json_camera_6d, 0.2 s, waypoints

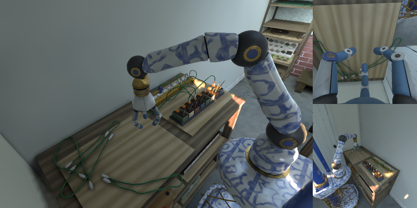R -41 74 709, 8 78 62, 23 59 -77, 49, tips 0 -33 147, 28 16 146, -28 16 146. Base. Camera 1537, -3 -78 -63
{"arm": {"position": [-0.041, 0.074, 0.709], "rotation": [0.971, -0.200, 0.133, 0.229, 0.595, -0.771], "gripper": 0.049, "thumb": [0.000, -0.033, 0.147], "index": [0.028, 0.016, 0.146], "middle": [-0.028, 0.016, 0.146]}, "base": [0.000, 0.000, 0.000]}

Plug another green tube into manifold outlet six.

{"arm": {"position": [-0.071, 0.121, 0.699], "rotation": [0.905, -0.314, 0.286, 0.418, 0.539, -0.731], "gripper": 0.050, "thumb": [0.000, -0.032, 0.146], "index": [0.028, 0.016, 0.146], "middle": [-0.028, 0.016, 0.146]}, "base": [0.000, 0.000, 0.000]}
